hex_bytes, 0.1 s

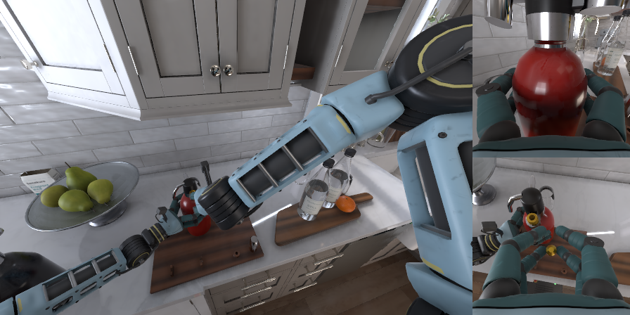R -85 377 310, -29 72 63, 91 0 42, 12, tips 18 -14 131, 19 14 131, -19 15 131, -19 -15 131. L -157 500 380, 64 0 77, 77 0 -64, 88, tips 19 50 132, 19 -55 131, -19 -58 131, -19 53 132. Base. Camera 663, 0 60 80, 100 0 0

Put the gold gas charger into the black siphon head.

8BA7BB7F385C8047A3E3C800800800800800800800800800800800800800800800800800800573800800800800800800800800800800800800800800800
